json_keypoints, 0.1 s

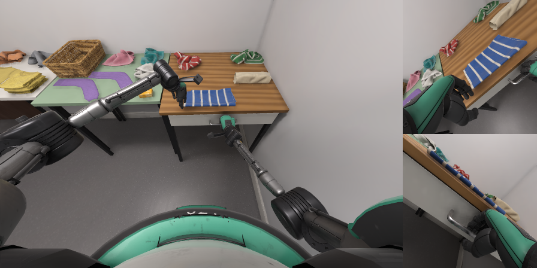R 606 -123 713, 43 2 -90, 90 3 43, 16, tips 15 31 124, 21 61 125, 4 63 125, -13 62 122, -28 64 110. L 588 89 906, -8 0 -100, -99 8 8, 29, tips 15 -25 124, 21 -69 125, 4 -68 125, -13 -69 121, -28 -71 109. Base. Head 0 52. Camera 103 0 1349, 57 0 -82, 0 -100 0
{"right": {"points": [554.2, -125.2, 821.7, 589.6, -123.9, 705.6, 622.5, -122.9, 721.4], "thumb": [15.2, 30.5, 124.1], "index": [20.6, 61.3, 125.2], "middle": [3.9, 62.6, 124.9], "ring": [-12.6, 61.9, 121.8], "little": [-27.8, 63.5, 109.6]}, "left": {"points": [598.2, 88.9, 1025.9, 564.0, 90.6, 908.3, 612.2, 86.9, 904.2], "thumb": [15.3, -24.9, 124.2], "index": [21.2, -68.6, 125.3], "middle": [4.2, -68.3, 125.0], "ring": [-12.9, -69.1, 121.1], "little": [-27.6, -71.0, 109.5]}, "base": [0.0, 0.0, 0.000], "head": [-0.001, 0.899]}

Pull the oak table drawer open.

{"right": {"points": [556.3, -125.2, 821.3, 593.9, -123.7, 706.4, 621.2, -122.8, 719.3], "thumb": [15.2, 34.0, 124.1], "index": [20.6, 57.1, 125.3], "middle": [3.9, 58.4, 124.9], "ring": [-12.6, 56.9, 121.7], "little": [-27.8, 60.6, 109.1]}, "left": {"points": [598.8, 88.9, 1025.5, 564.6, 90.5, 907.9, 612.6, 86.9, 903.9], "thumb": [15.3, -25.0, 124.2], "index": [21.2, -68.5, 125.3], "middle": [4.3, -68.3, 125.0], "ring": [-12.9, -69.2, 121.1], "little": [-27.8, -70.6, 109.3]}, "base": [-0.2, 0.0, 0.000]}
